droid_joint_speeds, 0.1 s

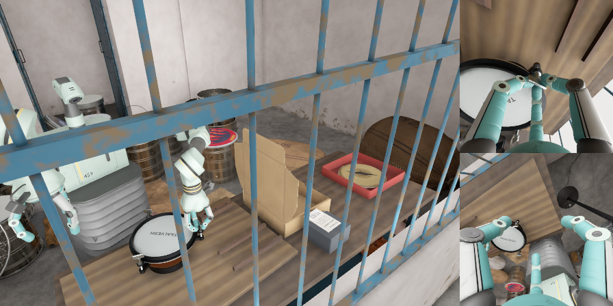R joints 130 27 -113 54 -111 137 -48, 560 -277 406, 0 1 -100, -94 -34 -1, 91, tips 0 -54 146, 47 27 147, -47 26 147. L joints 100 18 -99 73 -113 105 55, 587 97 148, 0 0 -100, 82 58 0, 12, tips 0 17 147, 8 -8 144, -12 -6 145. Torso joints 271. Base. Camera 1201 -371 822, -61 65 -46, 75 66 -6

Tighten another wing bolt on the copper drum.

[0.00, 0.00, 0.00, 0.00, 0.00, 0.00, 0.00, 0.35, 0.000, 0.000, 0.000, 0.000, 0.000, 0.000, 0.000, 0.000, 0.000, 0.03, 0.00, -0.07, 0.02, 0.07, -0.07, -0.71, 0.89, 0.000, 0.000, 0.000, 0.012, -0.008, 0.005, 0.000, 0.000, 0.000, 0.000, 0.000, 0.000, 0.00]
